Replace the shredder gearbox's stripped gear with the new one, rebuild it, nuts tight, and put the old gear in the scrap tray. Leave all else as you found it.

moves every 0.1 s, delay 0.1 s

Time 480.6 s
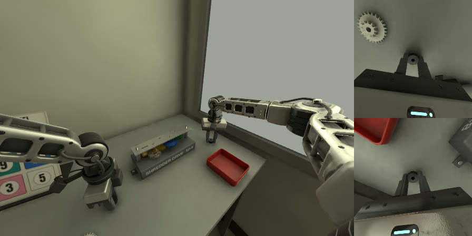C528 R546601375500600500401500511026e587535317 L449601303500600499477501597026e413500262

hold
R500500500
hold
R500495500 L500495500
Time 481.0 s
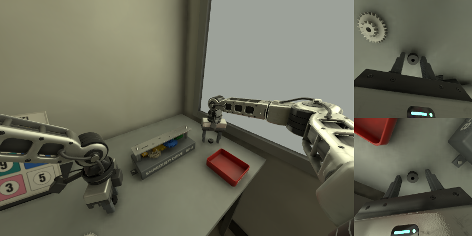C528 R545601375500600500401500512063e587535317 L449601303500600499477501597041e413500262

R500487500 L500486500
R497475498500501500500 L494476497
R490462496500504500500 L485468492
R481455493500507500500 L474468486
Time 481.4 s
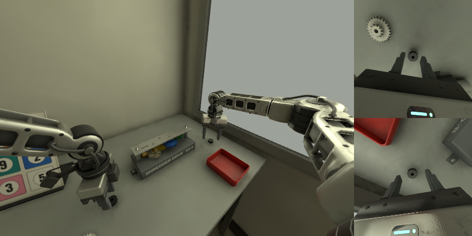C528 R544590374500600500401500515063e587532317 L446591301500600499477501597041e409495255

R473456490500510500500 L463474480e467493461
R467462487500513500500e486482506 L456479476e456507455
R461468485500516499500 L454480475500500500500e453518452
R457477483500517499500 L454480475e457525451
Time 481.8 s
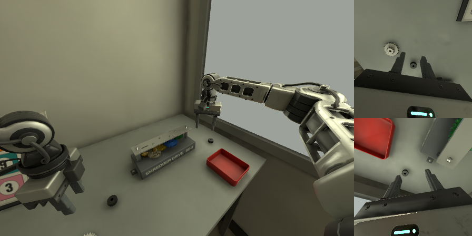C528 R530573369500600500406500533063e581525319 L428580292500600500477500597041e392496237

R453488482500519500500 L453480475e465526451
R451495481500520501500 L453480476e473525452
R450497480500520501500 L454480476e482520455
R450498480500520500500 L454480475
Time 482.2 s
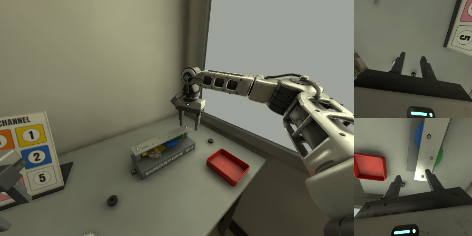C528 R508569361500600500419500559063e570521323 L408572281500600500477500597041e379507215

R450498481500520500500 L453480475
R456503483500518501500 L453480476
R466511487500514501500 L455480476
R479516492500509500500 L462482479
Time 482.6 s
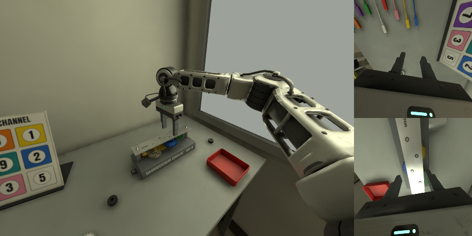C528 R489571354500600500437500578063e556520326 L388563270501600500477500597041e376514199

R491517497500504500500 L471487485
R498513500 L483492492
R501507500 L493497498
R501502500
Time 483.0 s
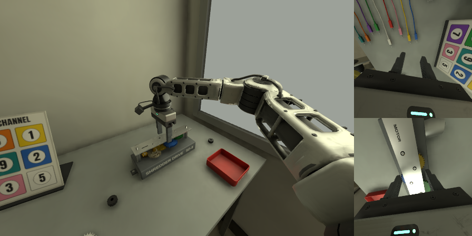C528 R487576353500600500440500580063e554523327 L379559266500600500477500597041e376516195

L500500500
hold
R500501500
hold
R500500500
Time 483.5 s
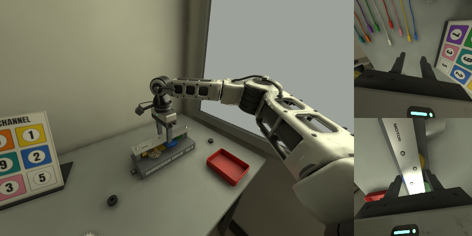C528 R487577353500600500440500580063e554523327 L379559266500600500477500597041e376516195

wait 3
R500500500500500500460
R500500500500500500460
R500500500500500500460
R500500500500500500490
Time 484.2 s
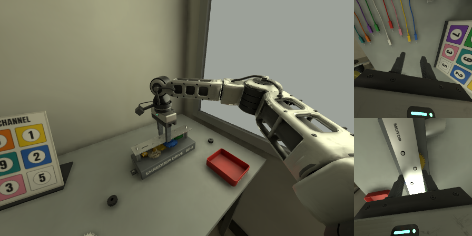C528 R487576353500600500440500580047e554523327 L379559266500600500477500597041e376516195

R500499500500500500490
R500491500500500500490
R500483499
R502478495
R505480489
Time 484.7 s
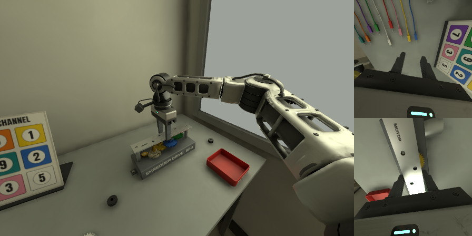C528 R487572352500600500440500580048e555520326 L379559266500600500477500597041e376516195

R510492477
R514508465
R517517458e527502496
R518521456
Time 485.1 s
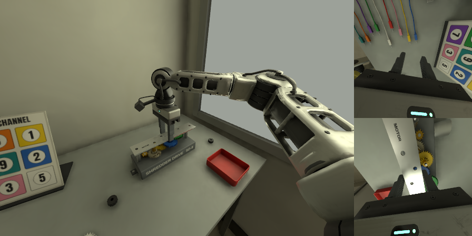C528 R492571341500600501440499580048e564520325 L379559266500600500477500597041e376516195

R518521455
R518522455
R518521455
R518522455
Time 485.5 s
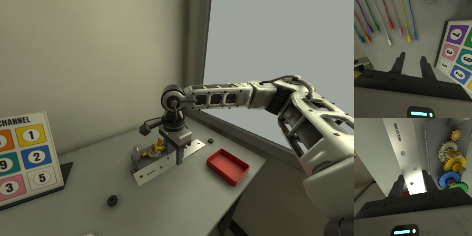C528 R499581321500600501440499580048e572523323 L379559266500600500477500597041e376516195

R517523457
R516525462e507508499
R511529475e501510500
R505531488e498513502 Le501497499
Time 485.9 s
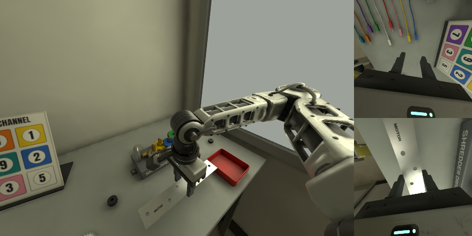C528 R506592303500600501440500580048e575528322 L379559266500600500477500597041e376517195

R501525496
R500515500
R500507501
hold
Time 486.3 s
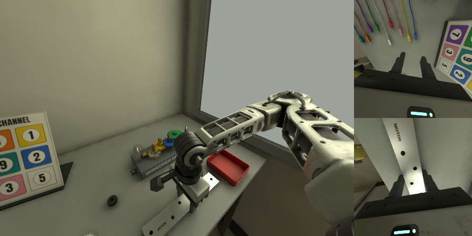C528 R507601302500600500440500580048e574532323 L379559266500600500477500597041e376516195

R500500500
hold
hold
R500500500500500500515
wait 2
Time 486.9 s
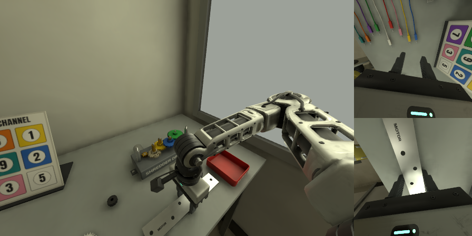C528 R507601302500600500440500580063e574532323 L379559266500600500477500597041e376516195

hold
R500495500
R500487500
R499476505
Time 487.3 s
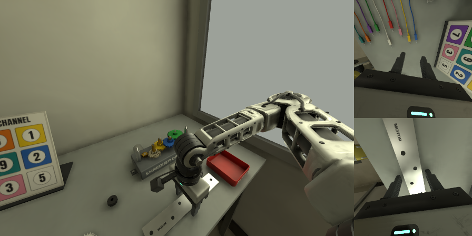C528 R507600302500600500440500580063e574530323 L379559266500600500477500597041e376516195

R498467513
R496467526
R494473539
R493478547e500492499
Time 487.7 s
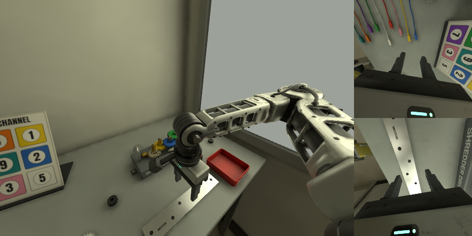C528 R506587310500600500440500580063e577525322 L379559266500600500477500597041e376516195

R493479550e496491500
R493479550e491493502
R493480550e488493503
R493481550
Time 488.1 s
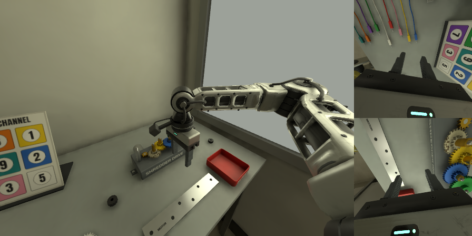C528 R503577332500600500440501580063e573522322 L379559266500600500477500597041e376516195

R493483551
R492487552
R492491551
R494501542
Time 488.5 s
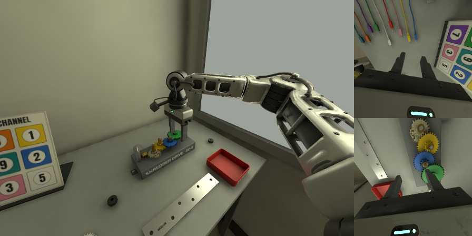C528 R500571351500600499440501580063e567521324 L379559266500600500477500597041e376516195

R496515528
R498523514
R500521505
R500514501
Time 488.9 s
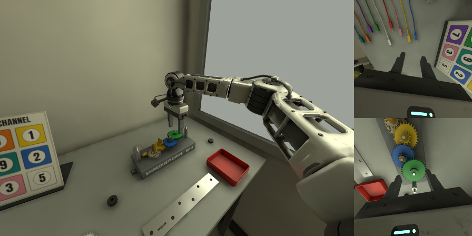C528 R499576365500600500440501580063e559524326 L379559266500600500477500597041e376516195

R500507500
hold
R500501500
hold
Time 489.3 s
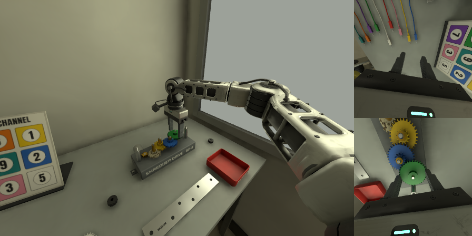C528 R499579365500600500440500580063e560525326 L379559266500600500477500597041e376516195

hold
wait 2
R500500500500500500460
R500500500500500500460
R500500500500500500460
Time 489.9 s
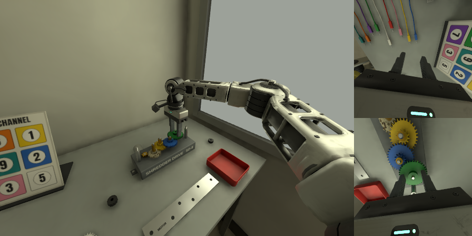C528 R499579365500600500440500580024e560525326 L379559266500600500477500597041e376516195

R500500500500500500490
R500500500500500500490
R500500500500500500490
R500495500
R500486500
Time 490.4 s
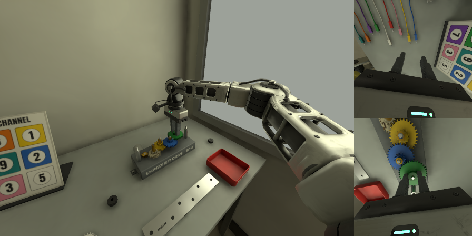C528 R499579365500600500440500580023e560525326 L379559266500600500477500597041e376516195

R501476498
R503470494
R511477484e515487495
R520496472
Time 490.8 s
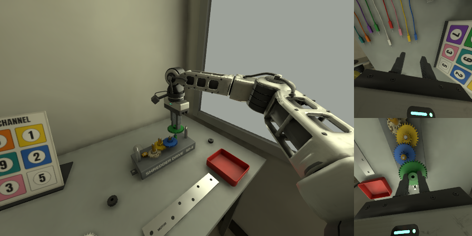C528 R500569363500600500440500580023e560522326 L379559266500600500477500597041e376516195

R526515464
R527526462
R525533464
R522540469
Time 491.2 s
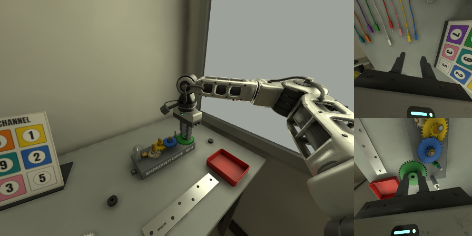C528 R512578346500600501440499580023e579525320 L379559266500600500477500597041e376516195

R516543478
R507543489
R502536497e499509501
R500524500
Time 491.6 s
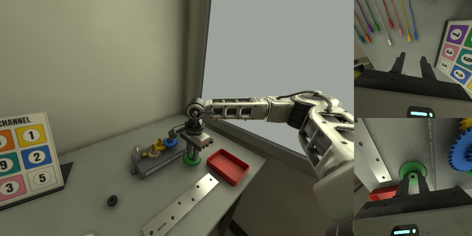C528 R516596340500600500440500580023e584531319 L379559266500600500477500597041e376516195

R500511500 L500500500
R500505500
hold
hold
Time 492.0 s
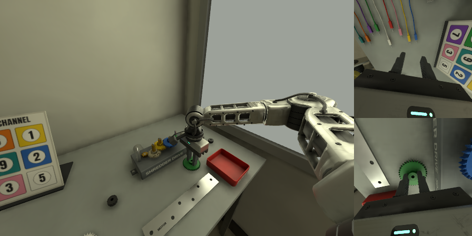C528 R516599340500600500440500580023e584532319 L379559266500600500477500597041e376516195

R500500500500500500519
hold
hold
hold
R500498500
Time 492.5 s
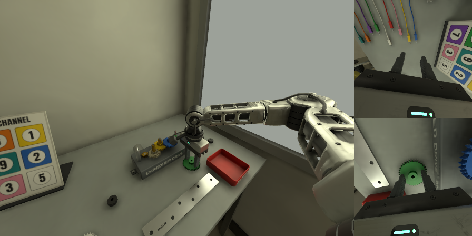C528 R516599340500600500440500580042e584532319 L379559266500600500477500597041e376516195

R500490500
R498480501
R492467505
R484457510
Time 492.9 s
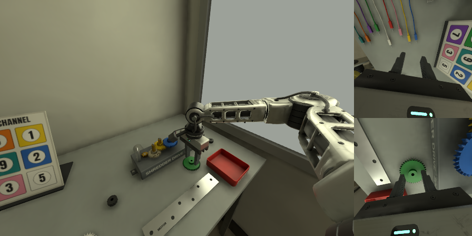C528 R515593340500600500440500580042e583529319 L379559266500600500477500597041e376516195

R475455515
R469459519
R464468522
R462478522e457485509
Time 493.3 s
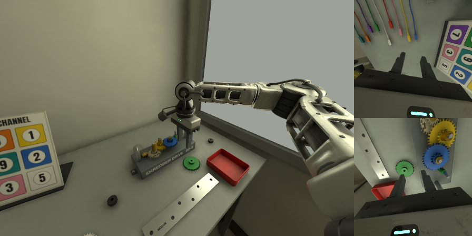C528 R504574347500600500440500580042e569522324 L379559266500600500477500597041e376516195

R471498517e466495507
R482514511e480506505
R493521506e492509503
R498518502
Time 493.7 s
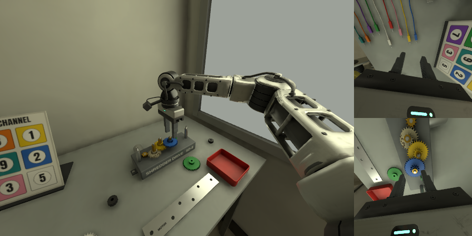C528 R493575354500600500440501580042e559522326 L379559266500600500477500597041e376516195

R500511500
R501505500
hold
hold
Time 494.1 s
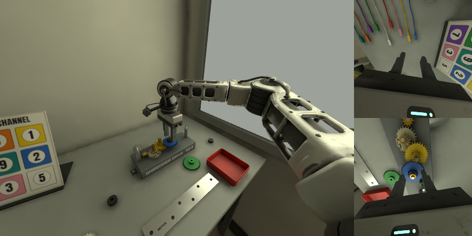C528 R493579354500600500440500580042e559523326 L379559266500600500477500597041e376515195

hold
R500500500
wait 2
R500500500500500500460
R500500500500500500460
R500500500500500500476
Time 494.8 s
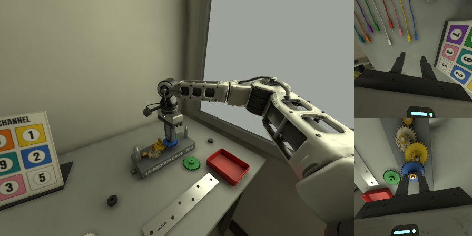C528 R493579354500600500440500580014e559523326 L379559266500600500477500597041e376515195

hold
R500496500
R500487500
R503479501
R510474503
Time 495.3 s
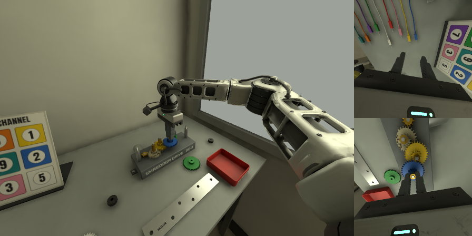C528 R493575354500600500440500580014e559521326 L379559266500600500477500597041e376515195

R523479507
R538492511
R548504514
R550509515
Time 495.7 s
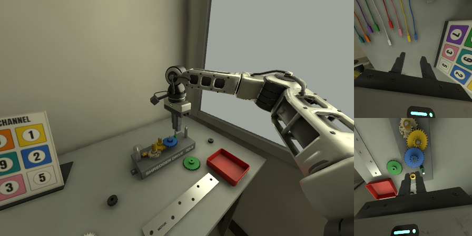C528 R503568357500600500440500580014e567520324 L379559266500600500477500597041e376516195

R547517513
R541528512e528512490
R536537510e523512491
R532541510
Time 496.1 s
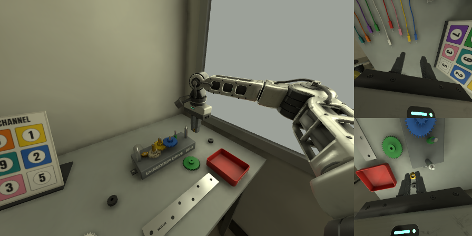C528 R525579363500600500440500580014e583527319 L379559266500600500477500597041e376516195

R524543507
R513542504
R505533501
R501521500
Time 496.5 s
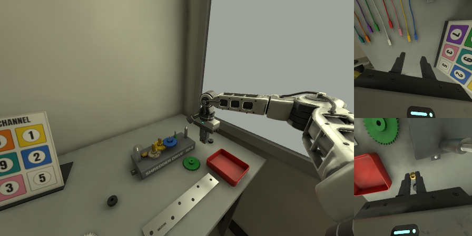C528 R534597366500600500440500580014e586533317 L379559266500600500477500597041e376516195

R500511500
hold
R500501500
hold
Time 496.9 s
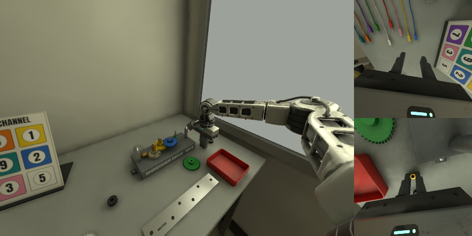C528 R534601366500600500440500580014e586534317 L379559266500600500477500597041e376516195

hold
R500500500500500500528
hold
hold
hold
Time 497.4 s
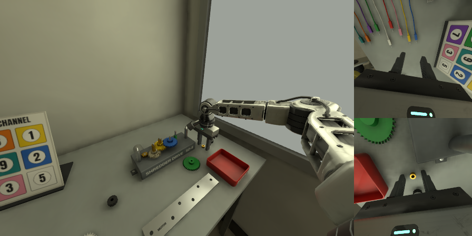C528 R534601366500600500440500580042e586534317 L379559266500600500477500597041e376516195

R500495500
R500486500
R496474499
R489461497
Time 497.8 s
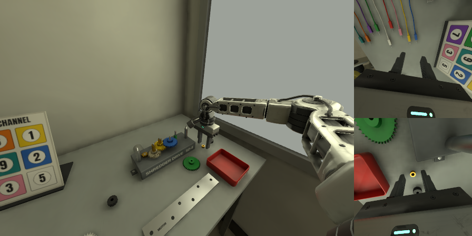C528 R533595366500600500440500580042e586532317 L379559266500600500477500597041e376516195

R481454495
R474454492e485481506
R469460491e479480508
R467467490
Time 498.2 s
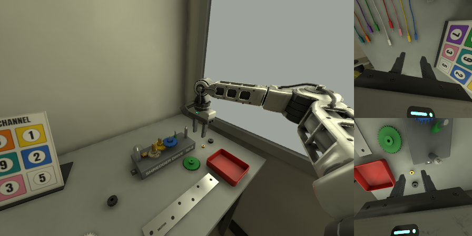C528 R523576363500600500440500580042e580524320 L379559266500600500477500597041e376516195

R462478489
R455489487
R451497486
R452501486
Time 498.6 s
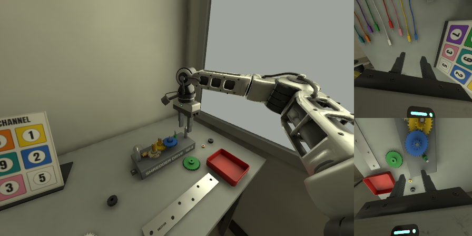C528 R504569357501600500440500580042e567521324 L379559266500600500477500597041e376516195

R462510488
R478524493
R492530498
R498524500
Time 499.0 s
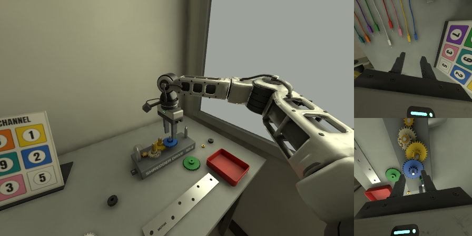C528 R493578354501600500440500580042e559524326 L379559266500600500477500597041e376516195

R500514500
R501507500
hold
R500501500
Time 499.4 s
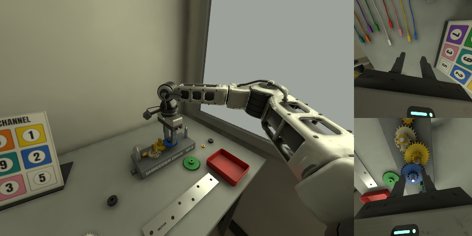C528 R493582354500600500440500580042e559526327 L379559266500600500477500597041e376516195

Re499497500
hold
hold
hold
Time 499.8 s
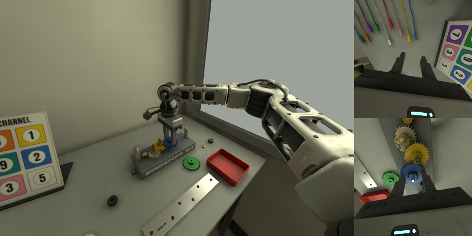C528 R493582354500600500440500580042e559525326 L379559266500600500477500597041e376516195

R500500500500500500460
R500500500500500500460
R500500500500500500473
hold
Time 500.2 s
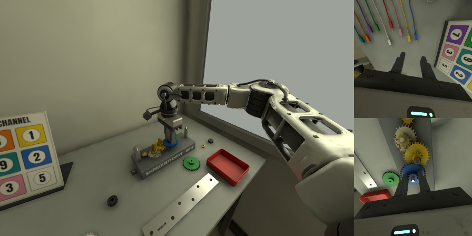C528 R493582354500600500440500580026e559525326 L379559266500600500477500597041e376516195

R500496500
R500489500
R500477500
R500466499
R501468493
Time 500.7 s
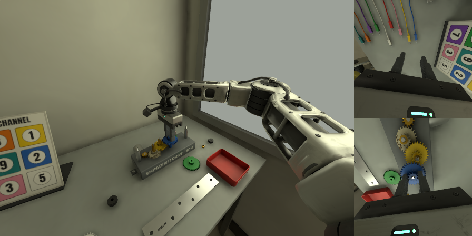C528 R493575354500600500440500580026e559521326 L379559266500600500477500597041e376516195

R504483482
R506501472
R507515464
R508525461e518505497
